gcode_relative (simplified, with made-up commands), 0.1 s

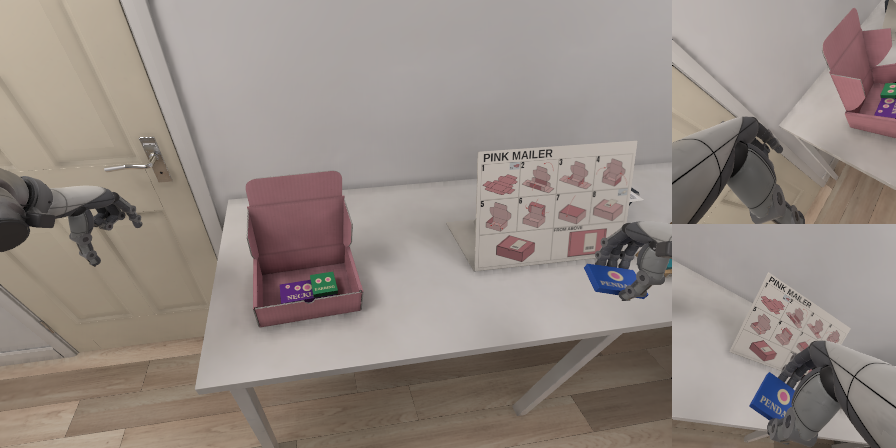R 539 -420 211, 0 0 -100, 100 -6 0, 50, tips 13 16 134, 25 82 135, 6 83 135, -11 82 131. L 503 480 216, 3 0 -100, -99 14 -3, 58, tips 10 0 134, 16 -102 135, 7 -47 80, -11 -44 71. Base. Camera 135 11 644, 73 10 -67, 13 -99 0

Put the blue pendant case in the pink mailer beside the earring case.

T1 G91 G1 X4.6 Y25.8 Z-5.9 A0.0 B0.0 C1.0 S35.2
